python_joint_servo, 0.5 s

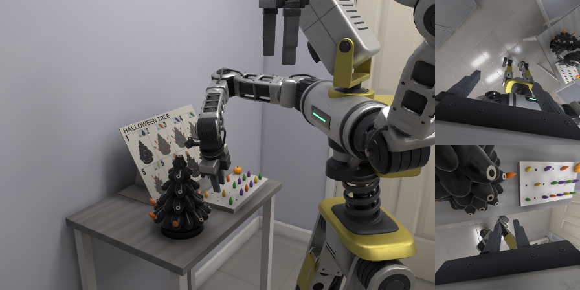R joints 94 45 -108 121 -90 94 -74, 324 -213 154, -18 -27 -95, -48 -81 33, 26. L joints -8 146 56 88 -28 114 -133, 281 195 590, 0 0 -100, 0 -100 0, 110. Torso joints 463. Base. Camera 480 864 669, -13 -93 -34, -99 14 0
right.servo_j([1.632, 0.794, -1.881, 2.106, -1.568, 1.637, -1.298])
right.gripper.move(0.026)
left.servo_j([-0.144, 2.544, 0.973, 1.544, -0.490, 1.983, -2.324])
left.gripper.move(0.110)
torso.move(0.463)
base.move(0.000, 0.000, 0.000)

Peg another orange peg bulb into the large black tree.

right.servo_j([1.587, 1.417, -1.945, 2.354, -1.742, 1.490, -1.752])
left.servo_j([-0.144, 2.544, 0.973, 1.545, -0.491, 1.983, -2.323])
